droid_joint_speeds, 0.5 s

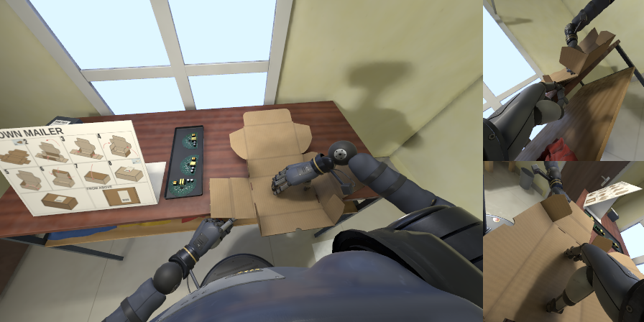R joints -15 57 -1 119 87 -70 -62, 337 -275 835, 3 3 -100, 16 99 3, 96, tips 15 -12 122, 21 106 124, 4 107 126, -12 107 122, -28 104 102. L joints -14 37 -50 116 12 2 0, 288 -12 780, 38 -56 -74, -42 61 -67, 0, tips 33 -78 94, 30 -108 122, 5 -40 64, -10 -37 59, -22 -38 54. Torso joints 706. Base. Head -16 54. Camera 115 -20 1408, 57 -16 -81, -28 -96 0

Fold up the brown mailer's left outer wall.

[-0.01, 0.00, 0.01, 0.00, 0.00, 0.00, 0.00, 0.00, 0.000, 0.000, 0.000, 0.000, 0.000, 0.000, 0.001, 0.000, -0.002, 0.000, 0.000, 0.000, 0.000, 0.000, 0.000, 1.05, 0.22, -0.61, 0.30, 0.66, -0.71, 0.07, 1.00, 0.000, 0.000, 0.000, -0.001, -0.003, -0.002, 0.000, 0.000, 0.000, 0.000, 0.000, 0.000, 0.000, 0.000, 0.000, -0.001, 0.000, 0.000, 0.000, 0.00, 0.00]
